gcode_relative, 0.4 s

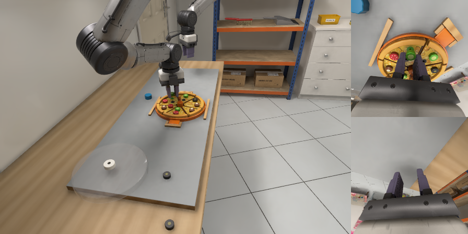R 208 -341 127, 0 0 -100, 64 -77 0, 35. L 201 -8 65, 0 0 -100, -87 -49 0, 21. Base. Camera -70 800 495, 26 -80 -54, -96 -27 -6

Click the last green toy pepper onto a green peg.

T2 G91 G1 X0.4 Y0.2 Z-12.3 A0.0 B0.0 C0.0 S11.7
